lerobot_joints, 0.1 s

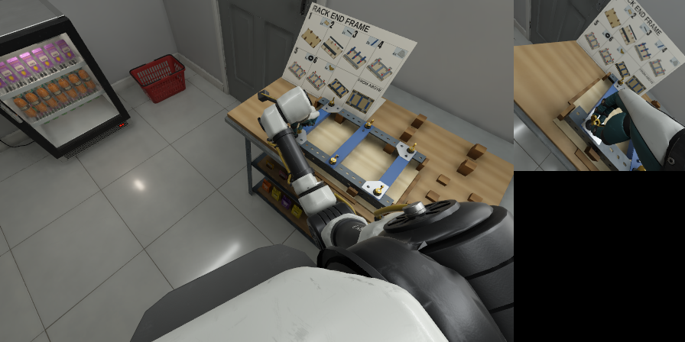R joints 16 13 92 -17 -86 52, 490 -394 110, 0 0 -100, 56 -83 0, 8, tips 15 35 124, 24 57 125, 6 58 125, -10 43 56, -22 42 51. Torso joints 440. Base. Head -26 57. Camera 55 -35 709, 48 -23 -84, -44 -90 0
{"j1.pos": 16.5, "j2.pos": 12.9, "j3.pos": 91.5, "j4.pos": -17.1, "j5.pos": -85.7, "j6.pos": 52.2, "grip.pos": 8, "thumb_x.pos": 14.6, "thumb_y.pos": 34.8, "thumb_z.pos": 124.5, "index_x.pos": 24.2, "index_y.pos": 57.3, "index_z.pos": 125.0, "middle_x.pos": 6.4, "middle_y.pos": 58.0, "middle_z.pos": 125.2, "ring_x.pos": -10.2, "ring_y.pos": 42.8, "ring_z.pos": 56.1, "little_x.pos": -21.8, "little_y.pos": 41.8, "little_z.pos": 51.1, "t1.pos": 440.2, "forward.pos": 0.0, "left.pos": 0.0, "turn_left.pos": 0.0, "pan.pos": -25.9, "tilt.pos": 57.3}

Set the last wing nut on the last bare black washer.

{"j1.pos": 16.3, "j2.pos": 12.5, "j3.pos": 91.2, "j4.pos": -17.5, "j5.pos": -85.3, "j6.pos": 52.4, "grip.pos": 0, "thumb_x.pos": 16.2, "thumb_y.pos": 49.7, "thumb_z.pos": 119.6, "index_x.pos": 22.4, "index_y.pos": 49.6, "index_z.pos": 122.2, "middle_x.pos": 6.1, "middle_y.pos": 51.5, "middle_z.pos": 122.5, "ring_x.pos": -10.5, "ring_y.pos": 42.3, "ring_z.pos": 55.6, "little_x.pos": -21.1, "little_y.pos": 40.9, "little_z.pos": 51.8, "t1.pos": 440.2, "forward.pos": -0.2, "left.pos": 0.0, "turn_left.pos": 0.0, "pan.pos": -25.9, "tilt.pos": 57.3}
